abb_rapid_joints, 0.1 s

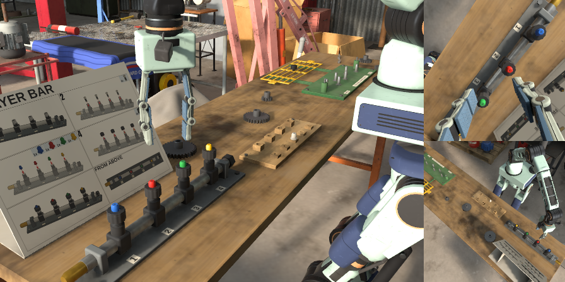R joints -50 41 9 78 -7 61 98, 355 488 214, 0 1 -100, 61 79 1, 60. Torso joints 379. Base. Camera -115 1066 528, 49 -77 -41, -84 -54 1
MoveAbsJ [-50.3,41.1,9.2,78.2,-6.6,60.7,98.1], vmax, fine, tool0;
g_MoveTo 59.8;
Set_torso [378.9];
Set_base [0.0,0.0,0.0];

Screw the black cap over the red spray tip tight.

MoveAbsJ [-50.0,38.7,9.4,80.2,-6.3,61.6,97.9], vmax, fine, tool0;
